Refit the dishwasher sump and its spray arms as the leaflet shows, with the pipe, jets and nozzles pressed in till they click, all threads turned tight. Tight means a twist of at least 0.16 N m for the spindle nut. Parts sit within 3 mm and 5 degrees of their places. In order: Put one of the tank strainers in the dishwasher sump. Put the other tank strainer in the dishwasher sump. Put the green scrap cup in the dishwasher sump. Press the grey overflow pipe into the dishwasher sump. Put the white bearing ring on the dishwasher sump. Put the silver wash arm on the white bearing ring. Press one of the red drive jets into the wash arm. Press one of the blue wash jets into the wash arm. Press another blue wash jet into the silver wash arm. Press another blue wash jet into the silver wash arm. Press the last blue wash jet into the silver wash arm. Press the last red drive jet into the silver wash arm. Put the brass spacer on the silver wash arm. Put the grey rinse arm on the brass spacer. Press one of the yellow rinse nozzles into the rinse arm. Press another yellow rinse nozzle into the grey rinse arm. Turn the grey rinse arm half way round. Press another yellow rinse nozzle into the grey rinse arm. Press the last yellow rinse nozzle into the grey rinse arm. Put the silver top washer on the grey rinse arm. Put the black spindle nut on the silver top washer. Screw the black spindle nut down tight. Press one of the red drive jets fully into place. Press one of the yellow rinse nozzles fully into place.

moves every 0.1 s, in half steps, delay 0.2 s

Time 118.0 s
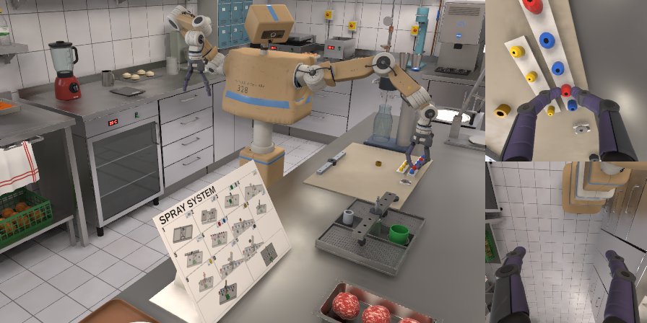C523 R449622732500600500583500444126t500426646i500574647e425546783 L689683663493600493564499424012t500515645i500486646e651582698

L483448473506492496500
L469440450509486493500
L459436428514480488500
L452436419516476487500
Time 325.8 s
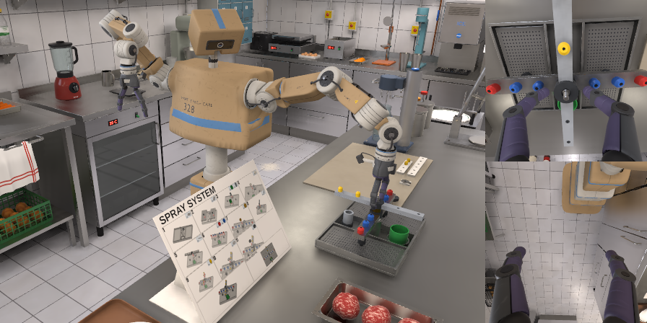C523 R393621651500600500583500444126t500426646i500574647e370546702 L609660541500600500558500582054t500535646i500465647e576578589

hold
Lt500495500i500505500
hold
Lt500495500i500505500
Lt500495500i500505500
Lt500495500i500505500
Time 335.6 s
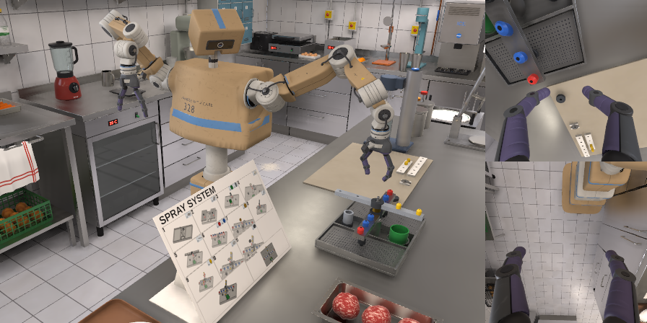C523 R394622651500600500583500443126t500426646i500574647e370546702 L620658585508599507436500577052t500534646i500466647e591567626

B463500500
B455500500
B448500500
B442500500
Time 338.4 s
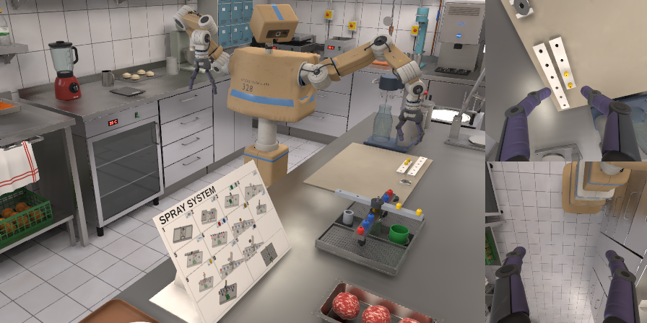C523 R455621740500600500583500444126t500426646i500574647e432546791 L682660675508599507436500576042t500529646i500471647e653567716

L507552509t500494499i500507498
L507550509t500485496i500520494
L505550509t500504502i500496503
L503548508i500493503
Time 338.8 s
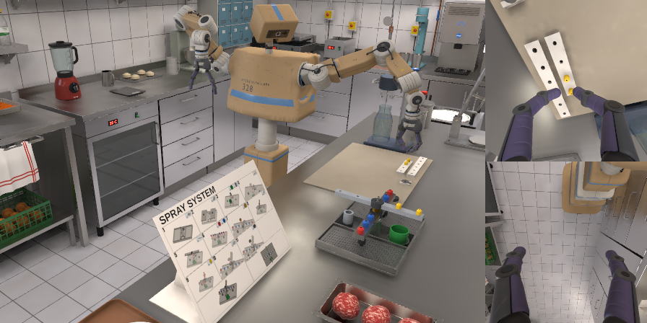C523 R455621740500600500583500444126t500426646i500574647e431546791 L684671676508599507436500576017t500518644i500484644e656573715

L500540504497500501500t500508503i500489504
L500528504
L500522504
L499520502
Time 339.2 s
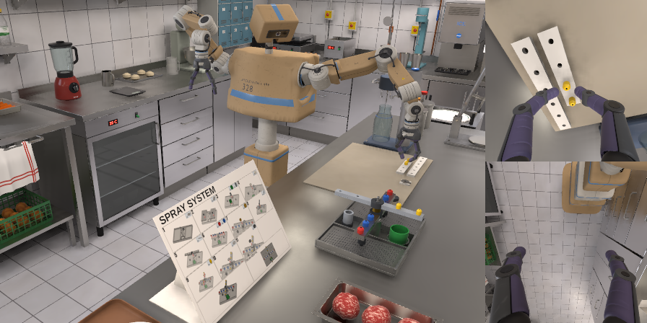C523 R455621740500600500583500444126t500426646i500574647e431546791 L684681677507600506435500576025t500522646i500480646e658579713

L499510502
hold
hold
hold
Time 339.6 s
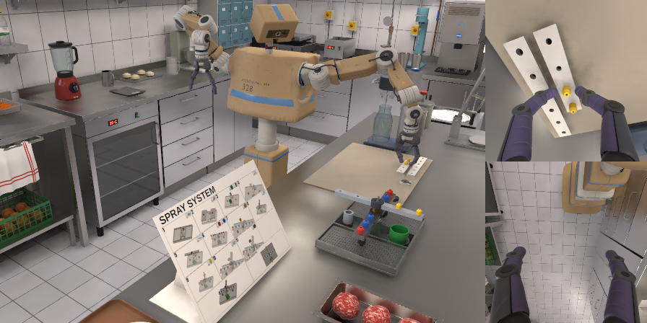C523 R455622740500600500583500444126t500426646i500574647e431546791 L684685677507600506435500576027t500522646i500479647e658582712

hold
hold
hold
L500498504
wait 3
L501498503t500494500i500505500
hold
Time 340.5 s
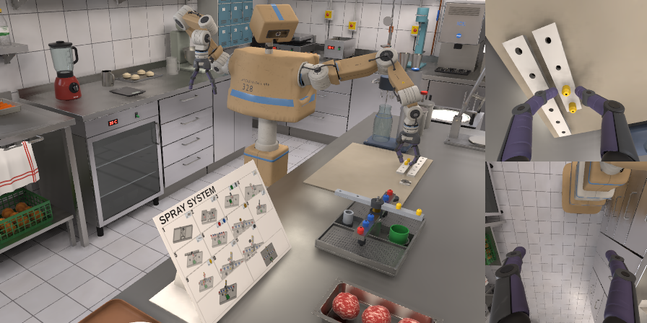C523 R455622740500600500583500444126t500426646i500574647e431546791 L685685677507600506436500576027t500522646i500479647e658582713

L500498504503500499500t500494500i500505500
Lt500494500i500505500
L499496502500500500500t500495500i500505500
Lt500494500i500505500
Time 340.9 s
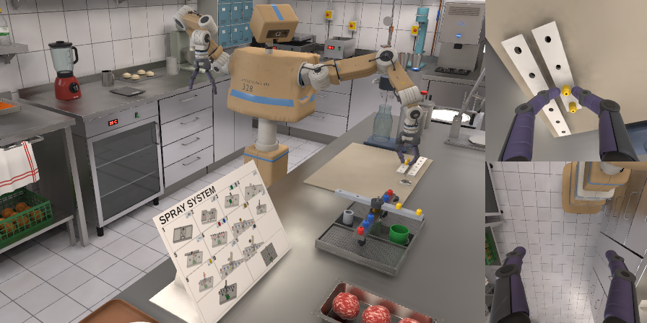C523 R455621740500600500583500444126t500426646i500574647e431546791 L685685677508599507436500576016t500516646i500484647e658582712

Lt500495498i500506498
Lt500488494i500518492
Lt500481489i500529484
Lt500479488i500531482
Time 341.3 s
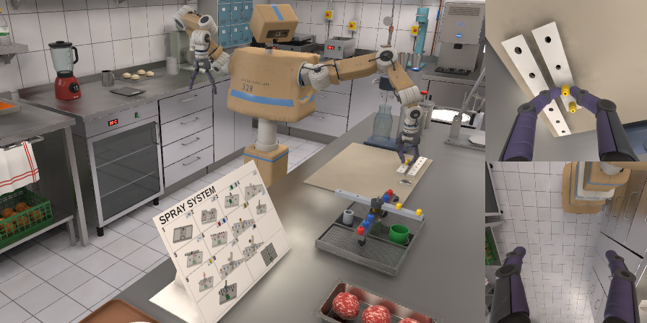C523 R455622740500600500583500444126t500426646i500574647e431546791 L685685677508599507435500576011t500513647i500486647e658582712

L498492504t500479489
L498488504
L500484504t500480490i500531483
L499478502
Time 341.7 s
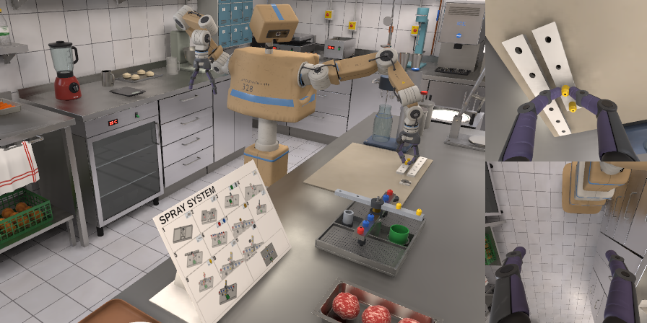C523 R455621740500600500583500444126t500426646i500574647e432546791 L685684677508599507435500576008t500512645i500487646e658582712

L496466498500504500500
L491454492499510502500
L476446470501528507500
L458444445504548511500
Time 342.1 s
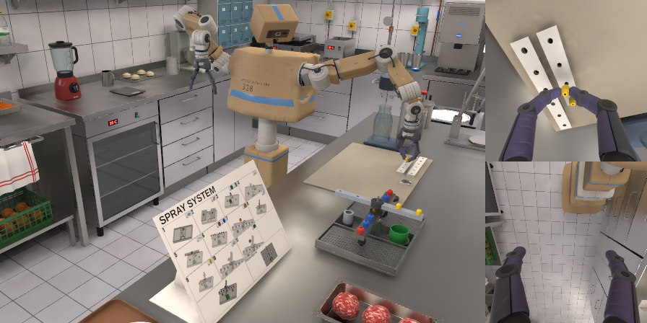C523 R455622740500600500583500444126t500426646i500574647e431546791 L684679677508599507437500578008t500512645i500487646e658579713

L446446427503562512500
L443448419503568514500
L441448418500570515500
L441450420500570515500
